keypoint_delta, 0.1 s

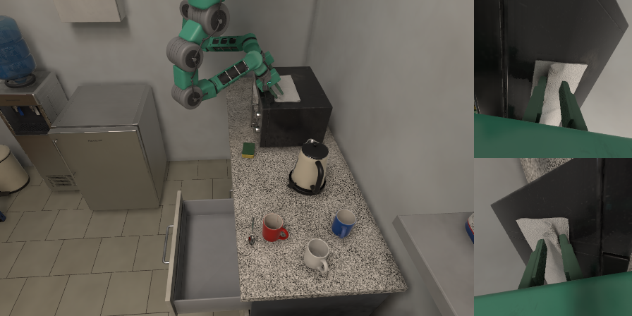R 232 768 1288, 61 79 4, -79 61 -5, 24. L 220 769 1494, 60 80 4, 79 -61 5, 24. Base. Camera 1953, 1 69 73, 100 -1 0

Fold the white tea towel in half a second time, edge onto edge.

R505496500488512499485507499 L504496501490512499487507499
